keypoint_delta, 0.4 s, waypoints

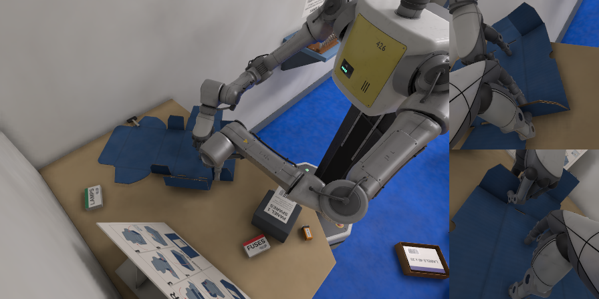R -44 796 664, 0 100 0, -36 0 -93, 51, tips 11 5 134, 16 96 135, 7 47 80, -11 44 71. L -2 777 533, 4 99 -17, 23 -17 -96, 2, tips 17 -35 123, 20 -59 121, 7 -49 64, -11 -47 60. Base. Camera 814, 3 77 64, 100 -4 0

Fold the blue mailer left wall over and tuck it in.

R499507501500499498504501506t500500499i502497501m500500500r500500500 L499506500501501504503499495t501497498i500497500m500500503r500500500 B500500500
